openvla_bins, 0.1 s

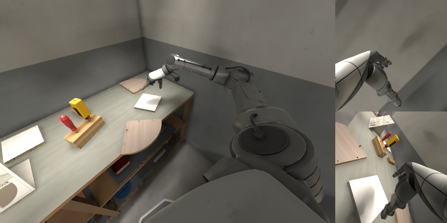R -105 -159 782, -29 48 83, -92 9 -37, 74, tips 9 -11 133, 16 112 134, 7 47 80, -11 44 71. L -735 -19 186, -65 17 75, 39 91 13, 104, tips 9 10 133, 25 -112 135, 7 -113 135, -11 -113 131. Base. Head -33 45. Camera 593, 0 -70 -71

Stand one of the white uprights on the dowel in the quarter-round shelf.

124 127 128 125 137 139 181 128 128 128 128 128 128 128 128 128 128 128 128 128 128 128 128 128 128 255 128 128 128 128 128 128 128 128 128 128 128 128 128 128 128 128 128
